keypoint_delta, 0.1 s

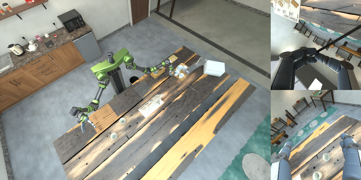R -547 1175 176, 37 51 -78, -91 37 -19, 126, tips 0 -75 146, 12 74 147, -12 74 147. L 488 1486 999, 8 34 -94, 87 43 23, 0, tips 0 6 129, 12 -7 132, -12 -3 130. Base. Camera 1850, -6 89 46, 100 6 0

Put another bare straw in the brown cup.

R500500500500500500500500500t500500500i500500500m500500500 L481496608512492499514489497t500497499i500504498m500502499 B500500500
